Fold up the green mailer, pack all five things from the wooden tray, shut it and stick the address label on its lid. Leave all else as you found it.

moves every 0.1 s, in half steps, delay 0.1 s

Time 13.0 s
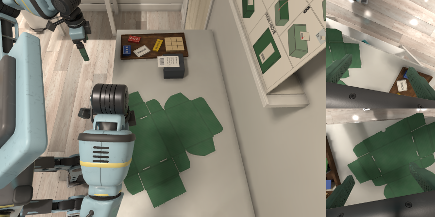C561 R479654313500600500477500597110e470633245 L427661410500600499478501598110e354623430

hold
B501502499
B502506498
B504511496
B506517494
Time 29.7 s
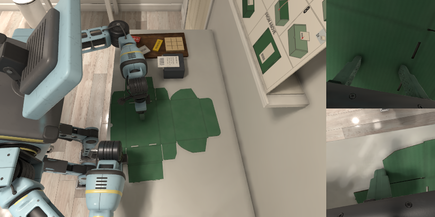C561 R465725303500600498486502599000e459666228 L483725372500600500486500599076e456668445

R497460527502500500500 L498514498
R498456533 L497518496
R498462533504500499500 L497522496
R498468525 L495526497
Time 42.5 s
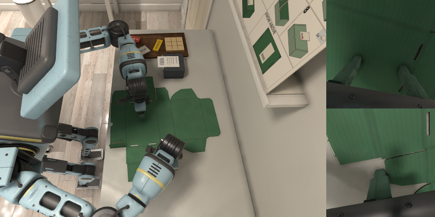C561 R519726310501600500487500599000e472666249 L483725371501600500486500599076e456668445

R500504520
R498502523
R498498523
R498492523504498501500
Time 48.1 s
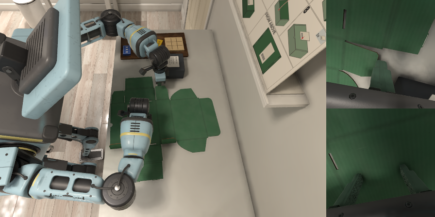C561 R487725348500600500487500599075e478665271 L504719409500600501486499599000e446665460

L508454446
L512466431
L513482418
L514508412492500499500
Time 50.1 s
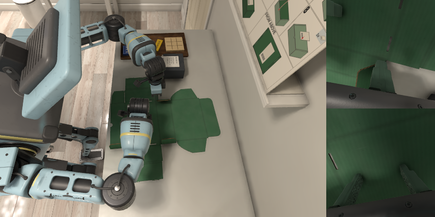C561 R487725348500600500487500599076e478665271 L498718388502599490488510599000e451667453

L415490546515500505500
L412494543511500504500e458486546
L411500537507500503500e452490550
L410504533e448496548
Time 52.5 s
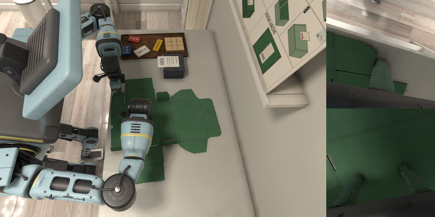C561 R488725347500600500487500599076e478665271 L451726402499600503488497599000e429668475

hold
R500506502 L501488494498500500500
R500510502 L502474489
R500514502 L502470489498500498500
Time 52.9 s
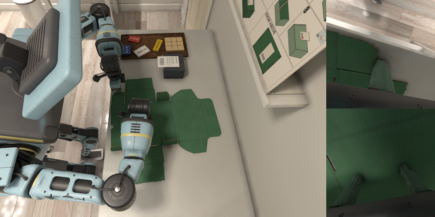C561 R488725347500600500487500599076e478665271 L451724401499600502488498599000e429668475

R500516502 L502474489
R498520502 L502478491498500500500
R498522502 L505482493498500500500
R498524502500500502500 L503486495
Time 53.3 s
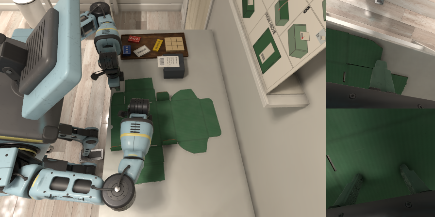C561 R488725347501600500487500599076e478665271 L451718399500600500488500599000e431665474

L503484493
L506474477
L508462458498500500500
L511466439e556474451
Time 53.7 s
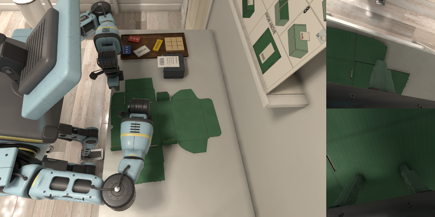C561 R488725347501600500487500599076e478665271 L452713395500600500488500599000e434663472

L513478428e564478439
L514500422494500499500e557500443
L514522424487500498500e542518454
L512546443486500499500e524534473
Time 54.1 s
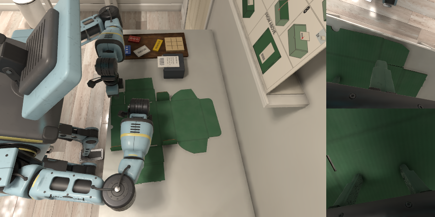C561 R488725347501600500487500599076e478665271 L454710379501600497488504599000e446660460

L508560464487500498500e508542488
L505556483e502536498
L503544495
L502530502
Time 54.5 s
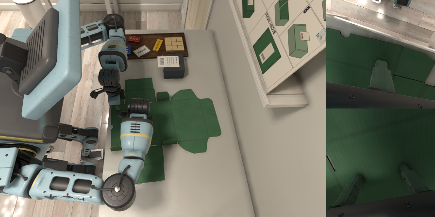C561 R488725347501600500487500599076e478665271 L455721372501599490488510599000e450667456

L502518502
L502510502
hold
hold
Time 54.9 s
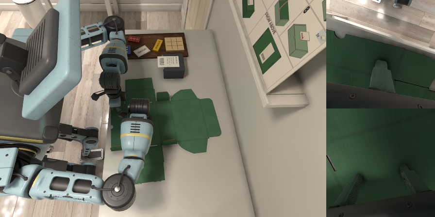C561 R488725347501600500487500599076e478665271 L455725372501599490488510599000e449670456

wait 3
L504500501
hold
L502502502
hold
hold
L499486527506500501500
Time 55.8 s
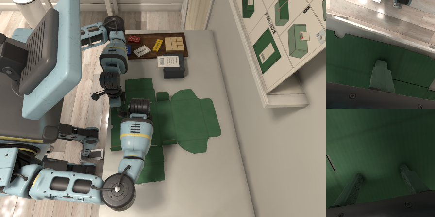C561 R488725347501600500487500599076e478665271 L455725372501599490488510599000e449670456

L494472554511500502500
L491468581513500502500
L488474598511500502500
L485484606507500503500e417480576
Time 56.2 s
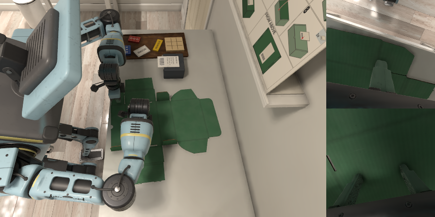C561 R488725347501600500487500599076e478665271 L454719385501600497488503599000e444666462

L487498604
L492526577
L496548545
L498548521
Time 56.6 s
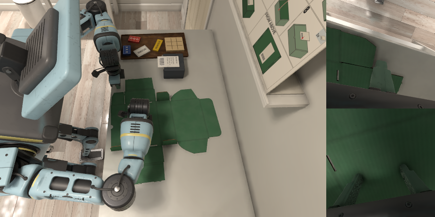C561 R488725347501600500487500599076e478665271 L451721404500600499488501599000e426665477

L501536508
L502520498502500500500
L504514491
L506514487
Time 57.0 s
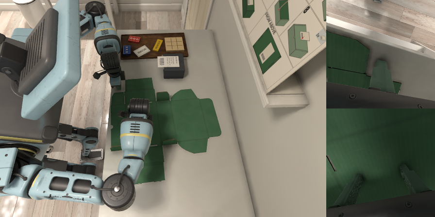C561 R488725347501600500487500599076e478665271 L451726406500600500488500599000e424668479

L505514481
L506514477
L505514475
L506512477
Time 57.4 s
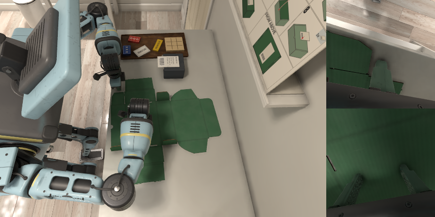C561 R488725348501600500487500599076e478665271 L451726404500600501488499599000e426668477

L506510477
L505504483
L504496489
L503484495
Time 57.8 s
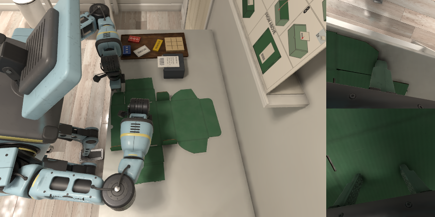C561 R488725348501600500487500599076e478665271 L451726402500600501488499599000e429668476

L503472493e504482497
L503460485e511474496
L506450477e523472483
L507448462e536472475
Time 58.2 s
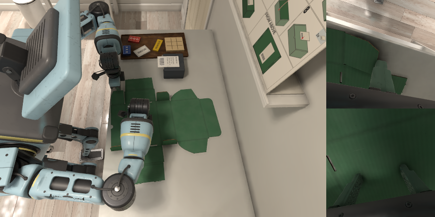C561 R488725348501600500487500599076e478665271 L452719400500600500487500599000e430665475

L509452450
L512466433
L514482420496500501500
L515502416492500499500
